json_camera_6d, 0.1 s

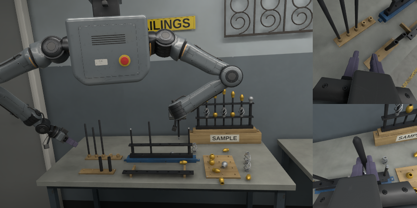R 130 85 1408, 13 28 95, 99 -3 -13, 11. L -488 235 1404, 63 55 54, 56 16 -81, 29. Base. Camera 1468, -6 -97 -24
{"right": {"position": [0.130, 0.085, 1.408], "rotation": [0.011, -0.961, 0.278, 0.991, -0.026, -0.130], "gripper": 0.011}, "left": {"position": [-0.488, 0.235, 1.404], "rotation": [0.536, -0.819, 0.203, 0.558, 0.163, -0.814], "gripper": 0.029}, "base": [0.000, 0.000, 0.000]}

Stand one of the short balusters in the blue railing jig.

{"right": {"position": [0.132, 0.091, 1.419], "rotation": [0.011, -0.961, 0.276, 0.991, -0.027, -0.133], "gripper": 0.000}, "left": {"position": [-0.488, 0.235, 1.405], "rotation": [0.536, -0.819, 0.203, 0.558, 0.164, -0.814], "gripper": 0.029}, "base": [0.000, 0.000, 0.000]}
